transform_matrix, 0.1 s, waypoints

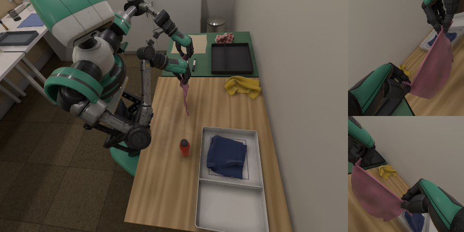R 424 6 309, 15 5 -99, 94 31 16, 0, tips 14 39 126, 22 51 126, 3 51 126, -13 47 122, -27 49 110. L 412 205 274, 10 -4 -99, -94 31 -11, 0, tips 15 -42 123, 21 -56 125, 4 -54 124, -13 -51 122, -27 -53 109. Base. Camera 532 -582 876, -17 55 -82, 98 15 -10
right matrix: -0.315 0.938 0.148 0.424 0.949 0.311 0.048 0.006 -0.002 0.156 -0.988 0.309; gripper: 0.000; thumb: 0.014 0.039 0.126; index: 0.022 0.051 0.126; middle: 0.003 0.051 0.126; ring: -0.013 0.047 0.122; little: -0.027 0.049 0.110
left matrix: -0.313 -0.944 0.100 0.412 -0.950 0.311 -0.037 0.205 0.004 -0.107 -0.994 0.274; gripper: 0.000; thumb: 0.015 -0.042 0.123; index: 0.021 -0.056 0.125; middle: 0.004 -0.054 0.124; ring: -0.013 -0.051 0.122; little: -0.027 -0.053 0.109
base: 0.000 0.000 0.000

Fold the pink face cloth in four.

right matrix: -0.314 0.937 0.155 0.423 0.949 0.310 0.047 0.006 -0.004 0.162 -0.987 0.305; thumb: 0.016 0.058 0.119; index: 0.020 0.041 0.122; middle: 0.004 0.046 0.123; little: -0.027 0.049 0.109
left matrix: -0.313 -0.944 0.105 0.411 -0.950 0.310 -0.038 0.206 0.003 -0.112 -0.994 0.268; thumb: 0.017 -0.050 0.119; index: 0.021 -0.050 0.123; middle: 0.004 -0.052 0.123
